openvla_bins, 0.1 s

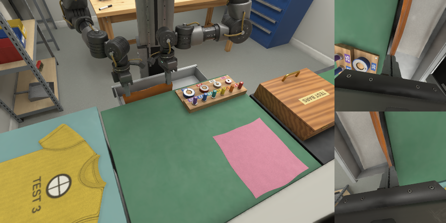R -182 -84 802, 2 73 69, 42 62 -66, 2. L 5 -147 861, 6 77 64, -42 -56 71, 2. Base. Camera 1406, 2 -65 -76

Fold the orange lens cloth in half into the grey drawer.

127 129 132 128 128 128 7 127 128 132 128 128 128 7 128 128 128
